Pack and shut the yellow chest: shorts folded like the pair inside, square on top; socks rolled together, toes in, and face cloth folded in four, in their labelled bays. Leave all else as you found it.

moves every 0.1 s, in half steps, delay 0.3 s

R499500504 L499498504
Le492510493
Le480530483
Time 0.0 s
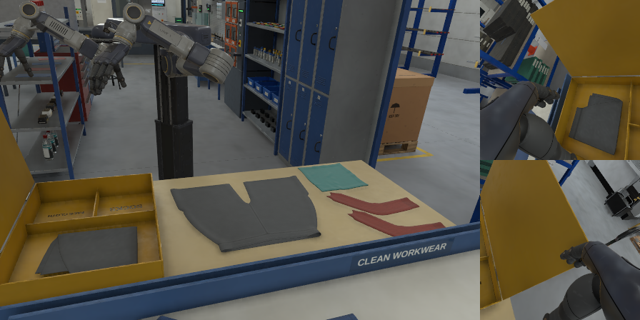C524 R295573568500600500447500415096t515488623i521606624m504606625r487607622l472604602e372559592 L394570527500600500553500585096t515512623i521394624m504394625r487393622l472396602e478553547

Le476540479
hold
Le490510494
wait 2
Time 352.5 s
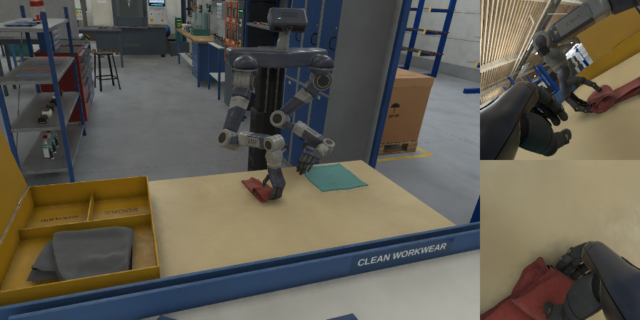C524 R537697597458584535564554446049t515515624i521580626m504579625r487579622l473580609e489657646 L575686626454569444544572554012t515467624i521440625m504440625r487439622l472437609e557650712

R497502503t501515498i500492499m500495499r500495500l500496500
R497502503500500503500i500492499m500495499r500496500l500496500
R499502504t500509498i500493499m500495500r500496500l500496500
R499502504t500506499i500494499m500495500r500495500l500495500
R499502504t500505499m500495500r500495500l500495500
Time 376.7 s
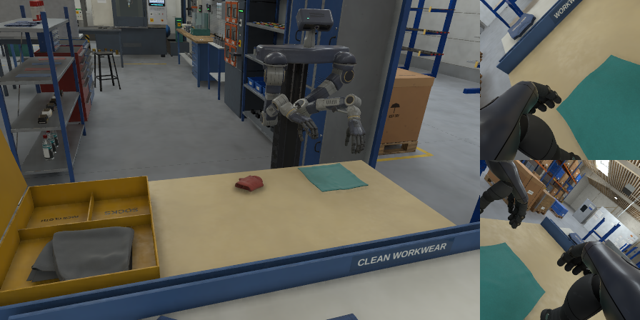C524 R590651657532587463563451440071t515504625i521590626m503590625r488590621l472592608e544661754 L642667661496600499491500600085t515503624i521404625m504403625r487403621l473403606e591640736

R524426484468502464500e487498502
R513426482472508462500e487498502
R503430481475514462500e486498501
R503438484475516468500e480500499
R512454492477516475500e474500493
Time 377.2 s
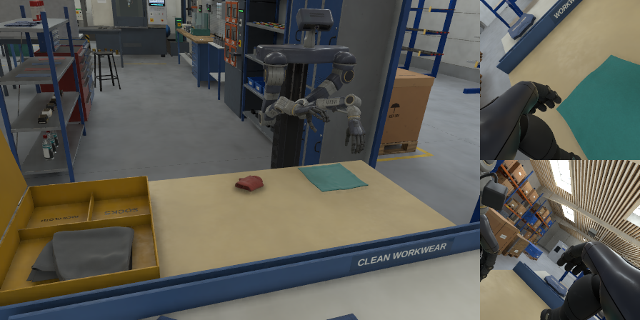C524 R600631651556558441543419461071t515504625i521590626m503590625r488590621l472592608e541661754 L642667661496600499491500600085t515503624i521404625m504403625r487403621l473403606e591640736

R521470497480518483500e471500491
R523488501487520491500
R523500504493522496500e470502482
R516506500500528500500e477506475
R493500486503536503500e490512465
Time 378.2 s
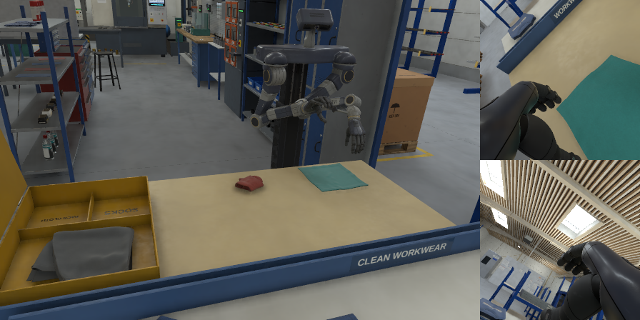C524 R599618641529533410508406468071t515504625i521590626m503590625r488590621l472592608e533664743 L642667661496600499491500600085t515503624i521404625m504403625r487403621l473403606e591640736

R460566481547530519500
R471584488556520527500
R486590498562508530500
R499586510561496527500
R513576519555486519500
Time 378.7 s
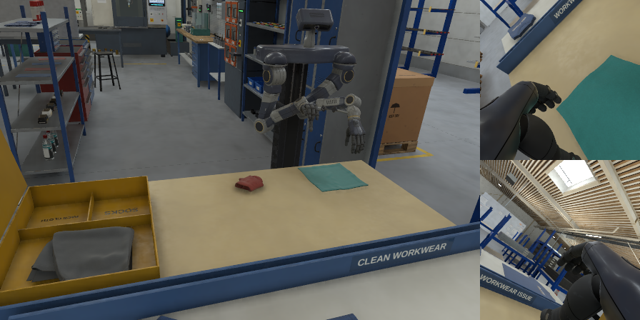C524 R583633633493564423504423436071t515504625i521590626m503590625r488590621l472592608e540667731 L642667661496600499491500600085t515503624i521404625m504403625r487403621l473403606e591640736

R521566521547482509500
R528554519541480499500
R531544519535480493500e520500483
R531536519531482492500e520500489
R531528522529482491500
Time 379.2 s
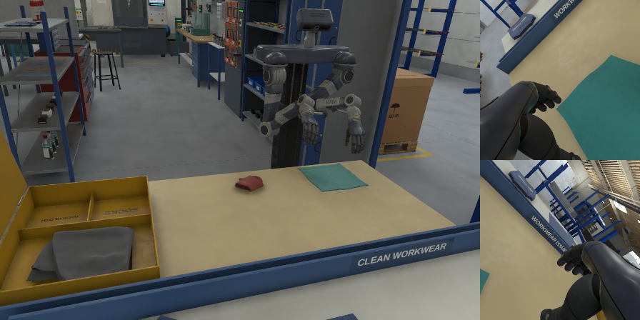C524 R585656638484591463522467408071t515504625i521590626m503590625r488590621l472592608e545667722 L642667661496600499491500600085t515503624i521404625m504403625r487403621l473403606e591640736

R528520522525482490500
R526516522521482491500
R523512520518484492500
R520508517515486492500
R517506514512488495500e513498498
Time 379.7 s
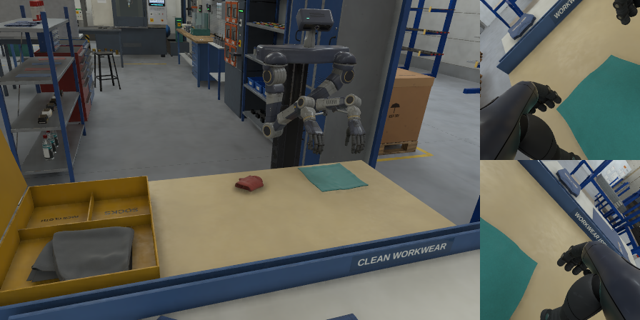C524 R594665644496599488537490408071t515504625i521590626m503590625r488590621l472592608e549667719 L642667661496600499491500600085t515503624i521404625m504403625r487403621l473403606e591640736

R514502512510492495500
R511500512507494495500
R506500508504496498500
hold
hold
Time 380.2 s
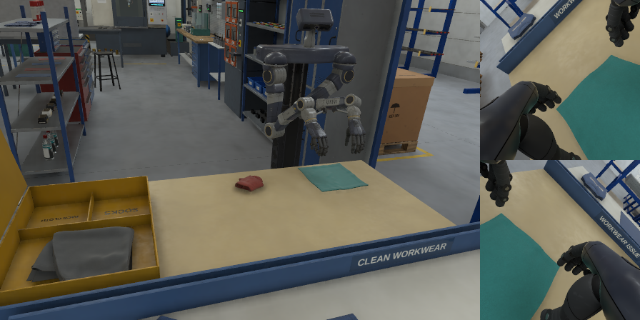C524 R599667648503600500547499412071t515504625i521590626m503590625r488590621l472592608e551667718 L642667661496600499491500600085t515503624i521404625m504403625r487403621l473403606e591640736

R500510500t500498500i500502500m501502500r500503500l500502499 L501510498t500498500i500502500m500501500r500502500l500501501
R500524497t500496500i500503500m501503500r500504500l500503499 L501524496t500495501i500503501r500504500l500502501
R500532494m500503500 L501532496t501483501i500509501m500504500r500503500
R501534493498500499500t500498500 L501534496t500496500i500502500m500501500
R502538494 L500538494t500487500i500507500m500504500
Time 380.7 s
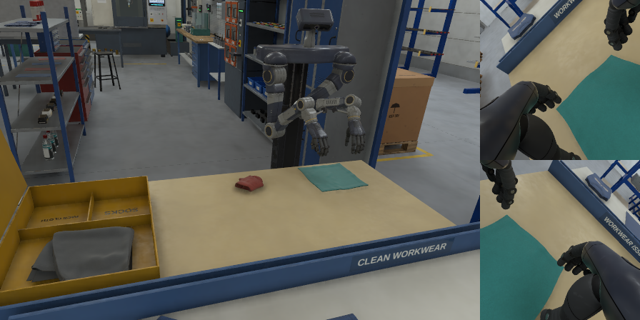C524 R600668648503600501548500412073t515503625i521591626m504591625r488592621l473592608e550667719 L642668661496600499491500600083t515502624i521405625m504404625r487404621l473404607e592641737

R502540494 L502540494498500499500t500508499i500496499m500501500
R501542496 L502542494
R500544494 L501544496t500509499m500499500
R500546494 L501546496i500499500
R501544496 L501546496
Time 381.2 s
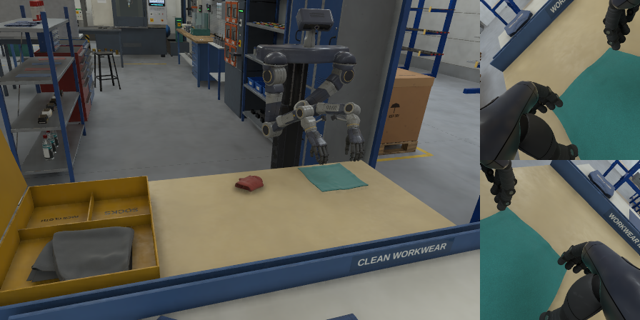C524 R600679646503600501548499412078t515500625i522593626m504593625r488594621l472595607e547667723 L643679659497600499492501600070t515494625i521409626m504407625r487406621l473405607e594644740

R501544498 L501544498
R501542498 L500542500
R500538500 L500538500e505506504
R500536500 L501536498
R502532501 L503532500
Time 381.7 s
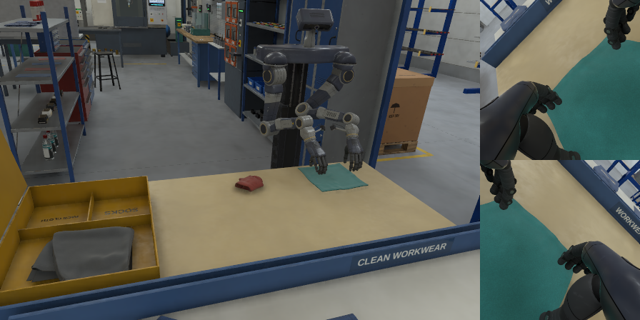C524 R600692644503600501548499412078t515500625i522593626m504593625r488594621l472595607e544667727 L643692657497600499492501600077t515499624i521407625m504407625r487406621l473405607e597648743

R502526501 L502526501
R500514503 L500514503
hold
hold
hold
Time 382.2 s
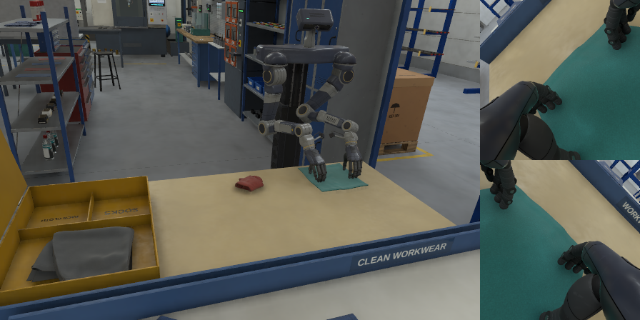C524 R600700644503600501548499412078t515500625i522593626m504593625r488594621l472595607e543667729 L643700657497600499491501600077t515499624i521407625m504407625r487406621l473405607e598649744

R502502501 L499502502
R500504503 L499504502
R500506503
hold
hold
R499506502t501501500m501500500 L500504503
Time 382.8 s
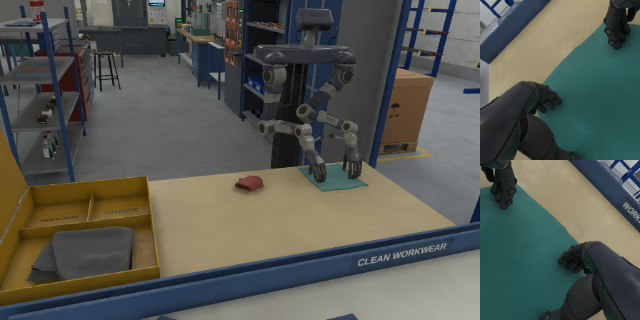C524 R600701644504600500548499412078t515500625i521593626m504593625r488594621l472595607e543667729 L643700657497600498491501600078t515500624i521407625m504407625r487406621l473405607e598649745

Rt500503500i499499500m500499500r500494500l500495502 Lt500495501i500502500m500501500r500506500l500505502
R500508503t500512500i499494500m500497500 Lt500487501i500506501m500503500
Rt501520500i499490500m500494500r500495500 Lt501479500i500510501m500506500r500505500
R500506503t501522500i500489500m500492500r500497500l500497501 L500506500t501479499i500510500m500506500
Rt501519499i500490500m500491500r500495500l500494500 L500506500t501483498i500510499m500507500r500504500l500503500
Rt501510499i500492500m500492500r500491500l500491500 Lt501491498i500508499m500508500r500508500l500508500
Rt500503499i500496499r500494500l500495500 Lt500497499m500506500
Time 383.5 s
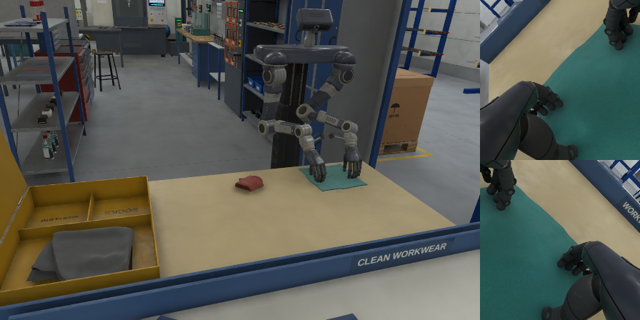C524 R600701644504600501548499412057t515514625i521584626m504588625r488587621l472590609e543667729 L643700657497600499491501600055t515483625i521415626m504411625r487412621l473410609e598649744

R499506502t500494500i500501499m500500501r500500501l500501500 Lt500507501i500499500m500501500r500501500l500501500
Rt499487501i500506500m500504501r500506500l501504500 Lt499515501i500494500m500497500r500495500l500497500
Rt499485501i500507501m500505501r500506500l500506500 Lt499516501i500493500m500496501r500494500l500494500
Rt500487500i500507500m500505500 L502504504t499515501i500494500m500496501l500496500
R497506503t500490500m500504500 Lt500511500i500496500
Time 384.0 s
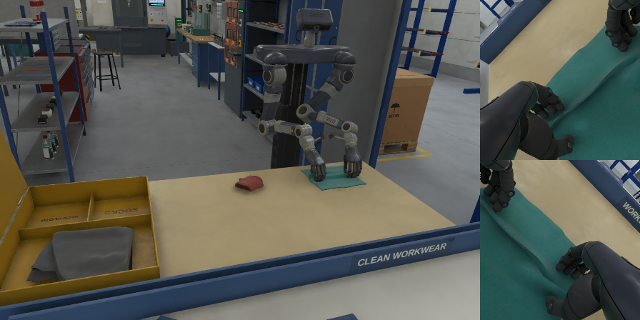C524 R601701644504600500548499413048t515518624i521581625m504582625r488583622l473584610e543667728 L643701656497600498492502600047t516480624i521419625m504417624r487417621l473416609e598649745

Rt500492500i500503500m500503500 Lt500508500m499497501
Rl500501500
Rt500505500i500497500m500500501r500495500l500494500 Lt501495500i500502500m500501500r500506500l500506500
Rt501515499i500492500m500497500 Lt501485500i500507500m500503500
R499508502t501523499i500489500m500494500 Lt501477499i500511500m500505500
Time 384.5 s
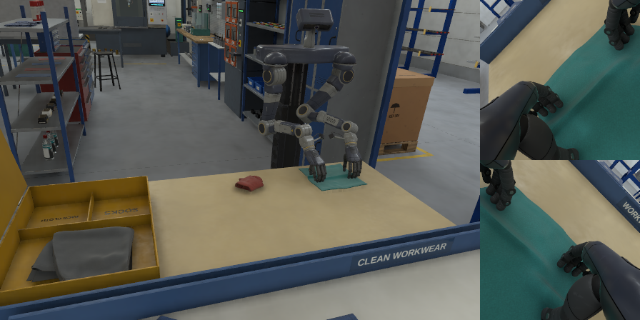C524 R600701644504600501548499412068t515504624i521588625m504587625r488586622l472589609e543667729 L643700657497600498492501600067t515496624i521413625m504414625r487413621l472412609e598649745

Rt501522498i500489500m500493500r500497500l500499499 L502506501t501478498i499511500m500507500r500503500l500502500
R499506502t501516498i500490499m500492500r500494500l500496500 Lt501483497i499510499m500508499r500506500l500505500
Rt500507499i499492499m500492500r500492500l500492500 Lt500493499i500508499m500508500r500509500l500508500
Rt500501500i499496499m500495500l500494500 L502506504t500499500i500505499r500506500l500506500
Rt499493501i500501500m500499500r500499500l500499500 Lt500507501i500499500m500501500r500500501l500499500
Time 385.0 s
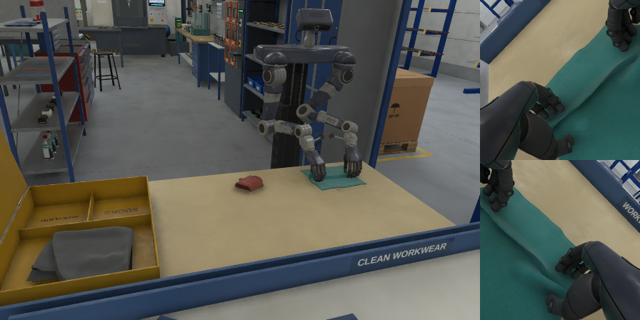C524 R601701644504600500548498413034t516529623i521576625m504580625r488579622l473581609e543667729 L643701656497600498492501600033t516471623i521425625m504421624r487421621l472420609e599650744

Rt499487502i500506501m499503501r500504500l500505500 Lt499513502i500495501m500496501r500495500l500494500
Rt499485502i500506501r500506500l500506500 Lt499515502i500494501r500494500l500494500
Rt500487501i500506500m499503501r500504500 Lt499513501i500494500m499495501
Rt500489500m499503500 Lt500511501i500495500m499496501
Rt500492500i501503500 Lt500509500
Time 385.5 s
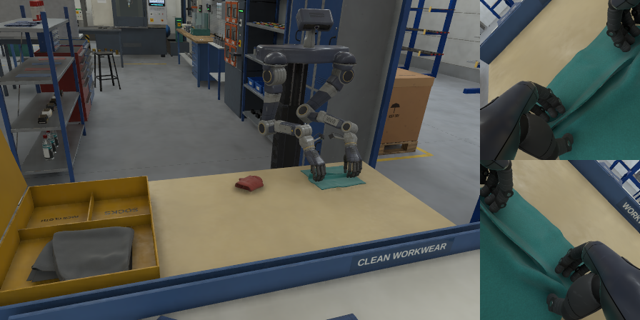C524 R601701644504600500548498413041t515521624i521576625m504577625r488578622l472580609e543667729 L643701657497600498492502600039t515478624i521424625m505423625r487423622l472420609e599650745

Rm500502501
Rt500504500i500499500m500500501r500495500l500495500 Lt500496500i500501500m500500501r500505500l500505500
Rt501514499i500494500m500497500 Lt501486499i500506500m500502500
Rt501521497i499490499m500495499 Lt502478497i500510499m500504499
Rt501521496i499490499m500494499r500498500l500498500 Lt502479496i499510499m500506499r500502500
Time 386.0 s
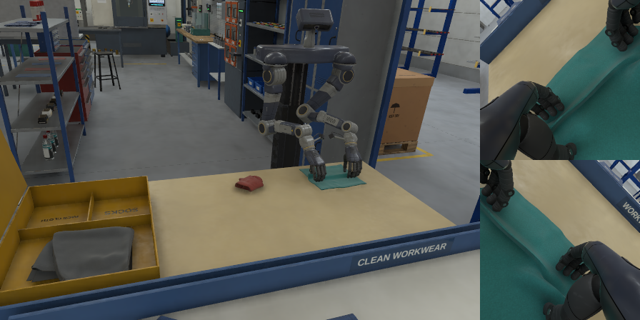C524 R600701644504600500548499413052t515513624i521580625m504579625r488578622l472580609e543667728 L643701657497600498492501600051t515487624i521420625m504421625r487422622l472420609e599650744

Rt501515497i499490499m500494500r500496500l500496500 Lt501485497i499509499m500507500r500503500l500503500
Rt500506499i500494499m500495500r500495500l500495500 Lt500495499r500505500l500505500
R496506505t500498502i500496500r500494500l500494500 Lt499502502i500504500r500505500l500506500
Rt499495502i500498500m500498501r500495500l500495500 Lt499505502m500502501r500505500l500505500
R497506503t499494502i500499500r500496500 L503506505t499505502i500501500r500504500l500504500
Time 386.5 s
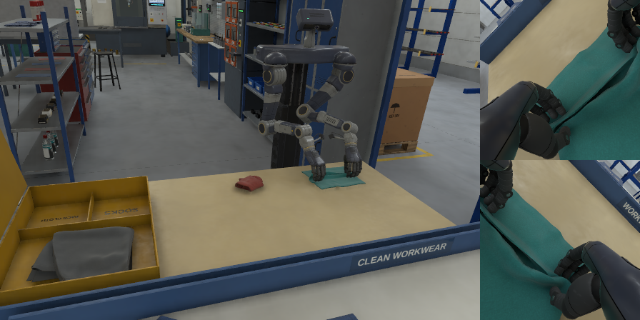C524 R601701644504600500549498413018t516537621i521569624m504571624r488571622l472573609e543667729 L643701656497600498492502600018t516463621i521431625m504429624r487429622l472426609e599650745

R497508503m500498501r500497500l500497500 Lt499505502m500502501r500503500l500503500
Rt500496501 Lr500502500
Rt500496501i500500501 Lt500504501r500502500l500502500
R497510503t500496501i500501500m499500500 Lr500501500l500501500
Rt500494501i500502500m499501500r500503500l500503500 Lt500506501i500499501m500499501r500497500l500497500
R496508505t500491502i500504501m500503501r500506500l500507500 Lt500509501i500497500m500497500r500493500l500493500
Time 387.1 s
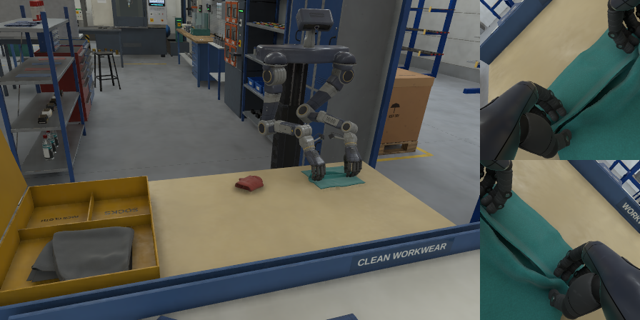C524 R601701644504600500548498413022t515531623i521567625m504569624r488565622l472567609e543667729 L643701656497600498492502600022t515468623i521431625m504431625r487435622l472434610e599650745

Ri500504501m500503501r500507500l500507500 Lt500509501i500497500r500493500l500493500
Rt499491501i500504501m500503501 Lt499508501m499497501
Rt499492501 L503506503t499508501i499498501
Rt499492501m499502501 Lt499508501m499498501
R497508500t500493501m499502501
Rt500501500i500498500m499500500r500494500l500494500 Lt500497500i500502500m500500501r500506500l500506500
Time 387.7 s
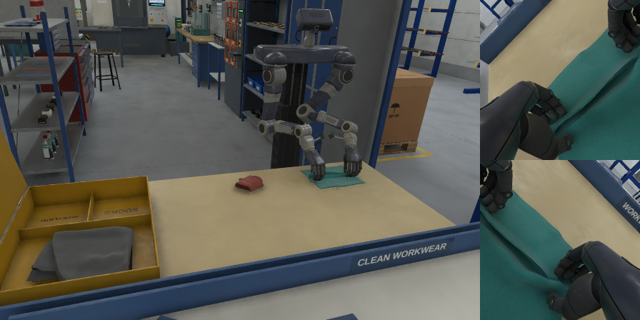C524 R601701644504600500548498413032t515525624i521571625m505571625r488572622l472574609e543667729 L643701657497600498492501600032t515476624i521429625m504429625r487428622l472426610e599650745

R497508503t501511498i500494499m500498500 L503506503t501487498i500506499m500502500
R497508503t501519496i500490498m500496499 Lt502480496i500510498m500504499
Rt502519495i500490498m500495499 Lt502481495i500510497m500505498r500502500l501502500
Rt501513496i500492498m500495499r500498500l500498500 Lt501487496i499509498m500505499r500503500l501503500
Ri500493498m500496500r500497500l500497500 Lt500495498i499506499m500504500r500503500
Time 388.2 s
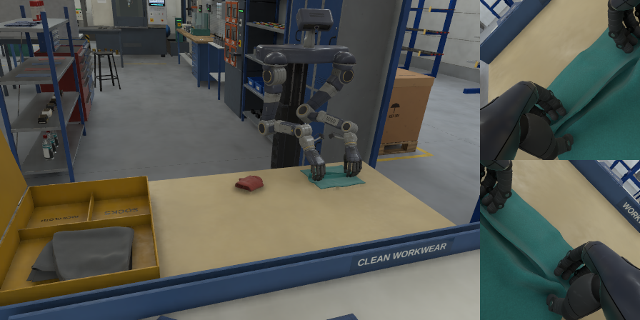C524 R601701644504600500549499413021t515532623i521567625m504570625r488567622l472568609e543667729 L643701657497600498492501600020t516467623i521433625m504431624r487433622l472432610e599650745

Rt500501500i500495499r500497500l500497500 L503504505t499499500i500504500m500502501l500502500
Rt500498502i500497500m500499501 Lt499502501i500503500r500502500l500502500
R496506502t500504499i500494499m500498500r500498500l500498500 L505506504t500496499i500506498m500503500r500502500l500503500
R496508502t500507498i499493498m500497499r500498500l500498500 Lt500496499i499505499r500502500
Rt501509497i499492498m499496499r500497500l500498500 Lt500492498i499507498m500503500r500502500
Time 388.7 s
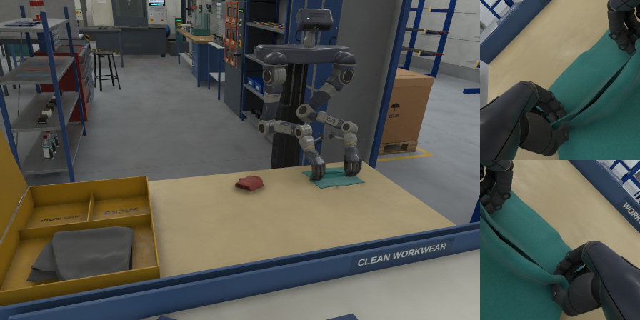C524 R601701644504600500549498413009t516540621i521563625m505565624r488563622l472565609e543667729 L642701656497600498492502600009t516461621i521437624m504436624r487438622l473436610e599650745

Rr500498500 Lt500491497i499508498m500503500
Ri500492498l500499500 Lm500503500r500502500l500501500
Rt501509497i500491498m500497500r500499500l500498500 Lt500491497i500509498m500504500l500502500
Rr500498500 Lm500504499
Rm500497500 Lt501490496r500501500
Rt500510496i499490497m500496499 Li499510497m500504499r500502500l500501500
Rt500511496r500498500l500499500
L503506505
Lm500504499
Lt500489496
hold
Rm500496499 Ll500501500
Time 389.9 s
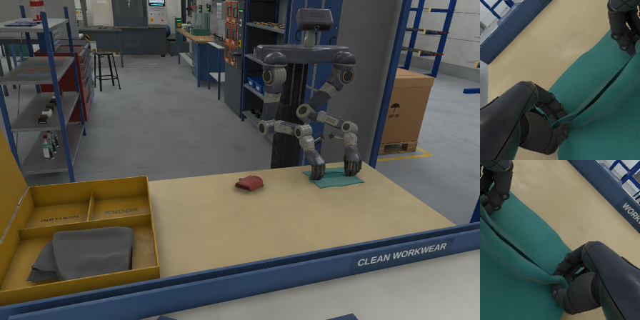C524 R601701644504600500549498413006t516541622i521561625m504562624r488558622l472560609e543667729 L642701656497600498492502600005t517459622i521438625m504438624r487442622l473441609e599650745

hold
Rl501499500 Lr500501500
R495506503
hold
Ri500490497
hold
Rr500499499
Rt501512496
Rt500510496i499491497l500501500 Lt500491497i500509497r500499500l500499500
Rt499501499i499496498m500499500r500503500l499504500 Lt499499500i500505499m500501500r500497500l500496500
Rt499492502i500501500m500502501r500506500l500507500 Lt499508502i500499500m500498501r500494500l500493500
Rt499489502i500503500m500503501r500506500l500506500 Lt498511502i500498500m500497501r500493500l500494500
Rt499489502m500503501l500504500 Lt498511502i500497500
Rt499491502i500503501m500503502 Lt499510502r500498500
Rt499490502i500505501m500506502r500503500l500503500 Lt499511501i499495500m500494501r500497500l500497500
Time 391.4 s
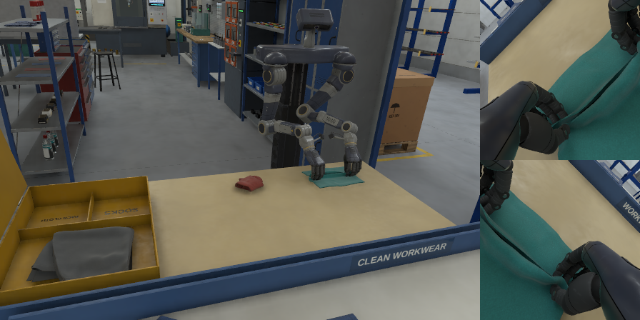C524 R601701644504600500548498413010t516537623i521562625m504562624r488562622l473564609e543667729 L642701656497600498492502600010t516463623i521438625m504438625r487439622l473436610e599650745

Rt499491501i500505500m500507501 L503506503t499510501i499495501
R499506502t499492501i500505500 L503504503t500509501m499494501
Rt499493501m500505501 Lt500507501i500498501
R499504502t500492501i499504501m500506501r500503500l500503500 Lt500508500i500496500m499494501r500497500l500497500
Rt500493500 Lt500506500i500496500m500495501
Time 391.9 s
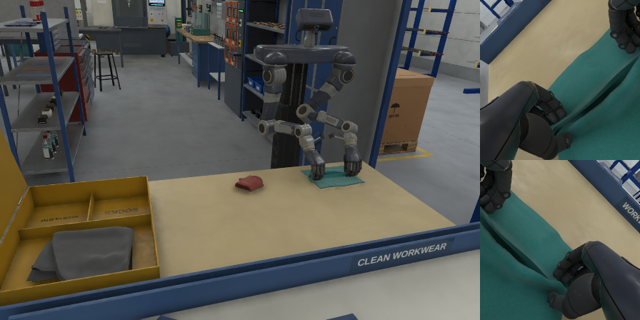C524 R601701644504600500548498413026t515526624i521567625m504567625r487567622l473569609e543667729 L643701657497600498492501600026t514474624i521432625m504433625r487433622l472431609e598649745

Rt500492500i500505500m499507500r500505500l500505500 L503504503t500507500i500493500m500493501r500496500l500495500
Rl500503500 Lm500494501r500497500
Ri500503499r500502500
Rt501501499i500500499m500502500r500498500l500498500 Lt501499500i500499500m500498500r500502500l500502500
Rt501511498i500494499m500498499r500496500l500496500 L500504503t501488498i500506499m500503499r500504500l500505500
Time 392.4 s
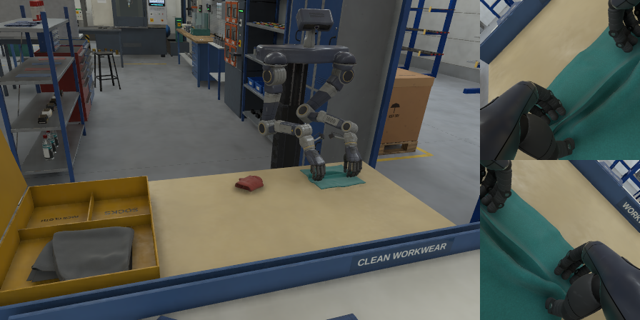C524 R601700644504600501548499412040t514518625i521573626m504574625r487571622l472573609e543667728 L643700657497600499492501600040t515482624i521427626m504427625r487429622l472427610e599650744

Rt502519497i500490499m500495499 Lt502480496i500510498m500506499
R499502502t502522495i500489498m500493499 Lt502479496i500511498m500506499
Rr500499500 Lt501487497i500508498m500505499r500502500l500502500
R497502503t500504499i500496500m500497500r500497500l500497500 Lt500497500i500504500m500503500r500503500l500503500
R499504504t499496502i500499501r500496500 L502502504t499503502i500502501r500504500l500504500
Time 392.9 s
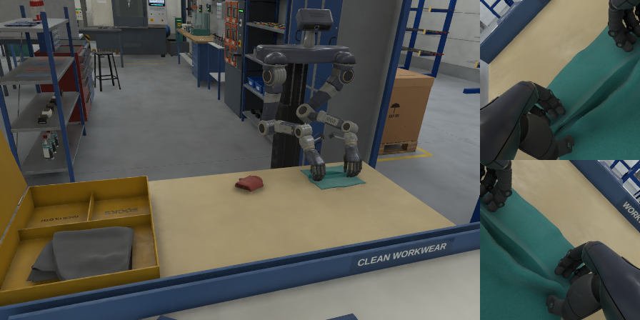C524 R600701644504600501548499412024t516531622i521567624m504572624r487569622l472570609e543667728 L643701657497600499492501600023t516469622i521432624m504430624r487432622l472430610e599650745

Rt499494503i500500501m500499501l500497500 Lt499505502i500500501m500501501r500504500
R499504502t499494502r500497500l500497500 L502504504t499505502i500501500m500501501r500504500l500503500
Rt499495502 Ll500503500
Ri500501501r500498500l500498500 Lt499504501r500502500
Rt500496501i500502501r500499500l500499500 Lt499504501i500499501r500499500l500500499
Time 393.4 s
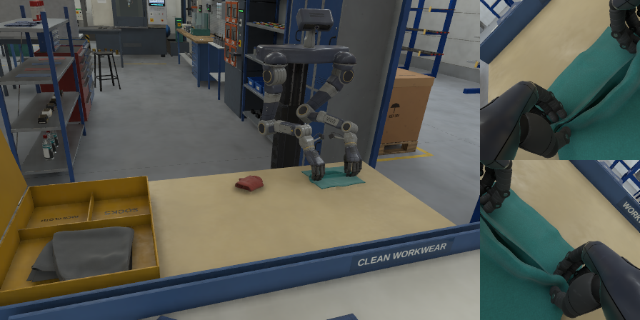C524 R600701644504600500548499412016t516535622i521564624m504568624r488565622l472567609e542667729 L643701657497600498492501600016t516466622i521435625m504433624r487437622l472435610e599650745

R499506502t500493501i500505501m500503501r500505500l500505500 Lt499508501i500495501m500497501r500494500l500494500
Rt500488501i500509500m500506501r500510500l500510500 L502506504t499511501i500492501m500493501r500490500l500489500
Rt500488501i500510500m500506501r500511500l500511500 Lt500511501i500491500m500492501r500490500l500488500
Rt500489501i500508500m500506501 Lt500510501i500492500m500492501r500492500
Rt500491501i500506501 Lt500508501i500493500m500494501
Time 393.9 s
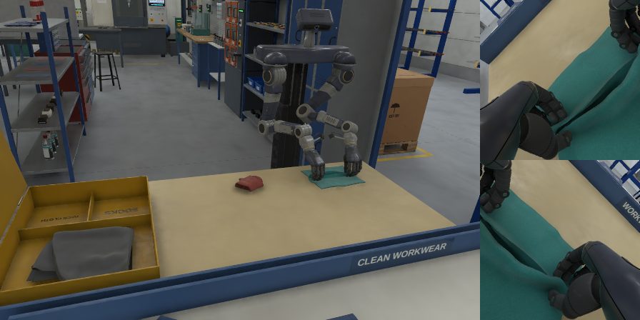C524 R600701644504600500548498412025t515528624i521567625m504570625r488568622l472570610e543667729 L643701657497600498492502600025t515473624i521433625m504432625r487433622l472431609e599650745

R500508503t499492501m500504501 Lt500507500m500495500
Lt500506500i500497500
Rt499492500i501505500m499505500r500503500l500503500 Lt500508500i500495500m499494500r500497500l500497500
R500506503t500492500 L502504501t500507501m499495501
R500504503t500493500m499504500r500502500 Lm499496501r500498500
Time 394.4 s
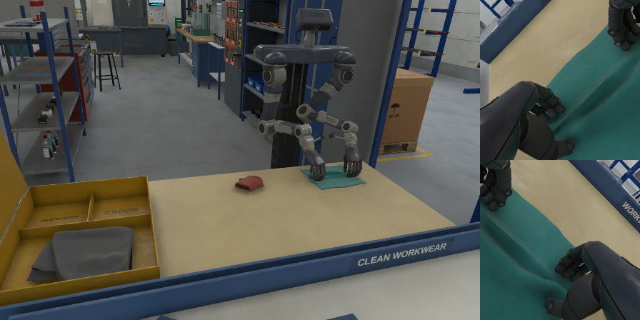C524 R600701644504600500548499412041t515519624i521576626m504575625r487575622l472577610e543667729 L643701657497600498491501600042t515481624i521424625m504425624r487425622l472423609e599650745

Lt500501500m500497501r500502500l500502500
Rt501505500i500498500m500500501r500496500l500496500 L500504503t500490499i500505500m500501500r500504500l500504500
Rt501515499i499493499m501497500 Lt501482497i500509499m500504499
Rt502522496i499489498m501494499 Lt501478496i500511499m500506499
Rt501519496i500490499m500494499r500498500l500498500 L500502503t501486497i500508499m500506500r500503500l500502500
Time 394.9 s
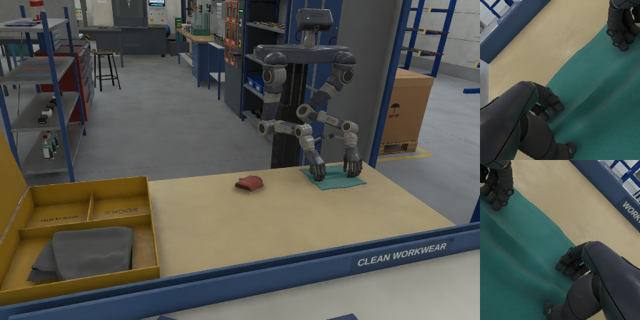C524 R600701644504600501548499412051t515513624i521579626m504579625r487577622l472578610e543667728 L643700657497600499491501600048t515484624i521421625m504421625r487425622l472423609e599650744

Rt501509498i500495500r500499500l500499500 L500502503t500496500i500504500m500503501r500501500
R499504504t499494502i500503501m500501501r500502500l500502500 L500504503t500508502i500497501m500498501r500498500l500498500
R499506504t499483503i500509501m500505501r500506500l500506500 Lt499518503i500492501m500494501r500493500l500494500
Rt499481503i500510501m500506501r500507500l500507500 L500506503t499519503i500490501m500493501r500493500l501493500
Rt499483502i500509501m500506501 Lt499516501i500491500m500494501
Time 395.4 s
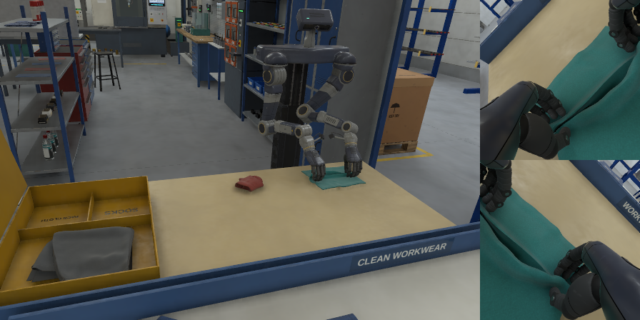C524 R600701644504600500548499412023t516533622i521569625m504573624r488573622l472575610e543667729 L643701656497600498491501600023t516467622i521431625m504427624r487427622l472425609e599650745

R500508500t500487501i500506500r500502500 Lt500512501i500493500m500495501
Rt500490500i500504500m500503501 Lt500510500m500496501
Rt500492500 Lt500508500
Rt500491500i501505500m500505501r500502500l500502500 Lt500509500i501495500m500494501r500497500l500497500
R500506503 L500504503
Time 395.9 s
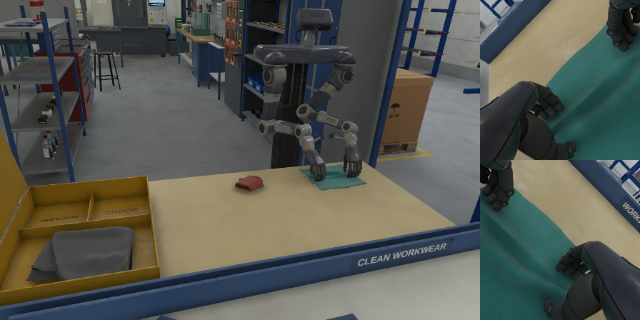C524 R600701644504600500548499412051t515514624i521580625m504580625r487580622l472582610e543667729 L643701656497600498491501600051t515487624i521419625m504421625r487420622l473418609e599650744

Rt500492499i501507499m499508500r500505500l500504500 Lt500507500i501494500m500492501r500496500l500496500
R500504503m499507500 Li500495500m500493500r500497500
Rt500494500i500506500m499509500r500505500l501504499 L500504503t500505500i500494500m500491500r500495500
hold
Rt500495500i499506500m500508500r500504500l500504499 Lt501505500i500495500m499492501r500495500l500497500
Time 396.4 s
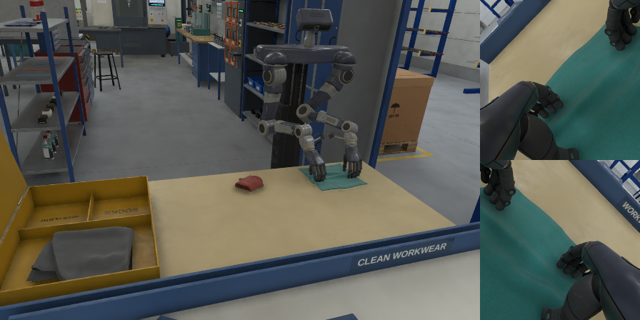C524 R600701644504600501548499412068t515504624i522587625m504586625r487584622l472587610e543667729 L643701657497600498491501600067t515496624i521413625m504414625r487416622l473414609e599650745

Rt500497500 Lr500497500
Rt500495500i499505499m501507500r500504500l500504499 L500502503t501505500i500495500m499493500r500496500l500496499
Ri500503500r500503500 Ll500496499
R500504500t501493499i500504500m500508500r500505500l500504499 Lt500506499i500498500m500491499r500496500l500495498
Ri500499500 L502504501i500501500m500493500
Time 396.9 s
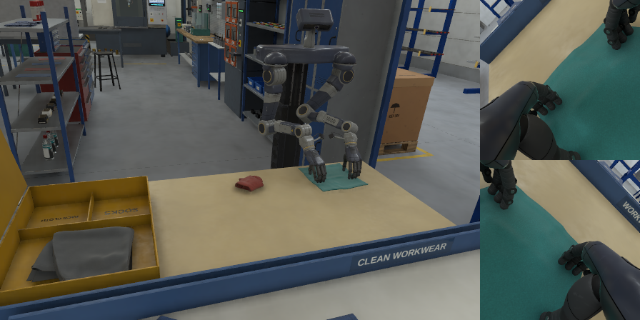C524 R600701644504600501548499412079t515500624i521595625m504593625r487590622l472592608e543667729 L643700657497600498491501600079t515500624i521406625m504407625r487410622l473410609e599650745

Rt500492499i500500501m500510500r500505500l500504498 Lt500507499i500499500m500491500r500495500l500496498
R500504503t500493499 Ll500497499
Lt499505499i499498500m500495500
Rt500496500l499503499
Rt500494500i501502500m500510500r500503500l499504498 Lt499505499i500496500m500494499r500497500l500498499
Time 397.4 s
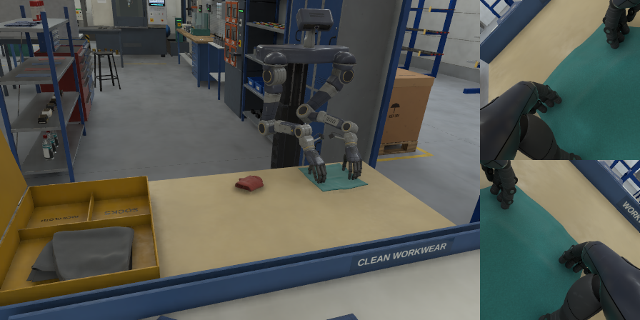C524 R600701644504600501548499412088t515495624i521597626m504598625r487597622l473595607e543667729 L643701657497600499491501600089t516506624i521403625m504400625r487403622l472403606e599650745

Ri501503500l499504498 Li500496500m500494500
R500504503 Lt499503500m500495500
Rt500504501i500498500m500499500r500496500l499500500 Lm500497500
Rt500514503i499493501m500495500 Lt500501500
Rt500522503i499489501m500492500 Lt500493501i500502500m500500501r500504500l500503501
